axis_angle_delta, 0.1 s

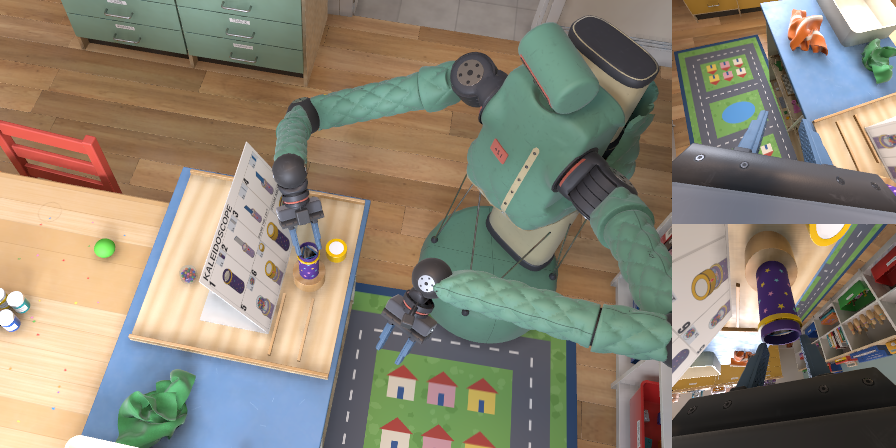R 749 -126 188, 20 65 -74, -95 30 0, 44. L 776 236 266, 62 19 -76, 22 -97 -6, 44. Base. Camera 1204 563 1744, -31 -39 -87, -80 60 2

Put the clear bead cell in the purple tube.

right position: -0.1 -0.2 1.8; rotation: -0.17 -0.60 0.78 0.3
left position: 0.0 0.0 0.0
base: 0.0 0.0 0.0
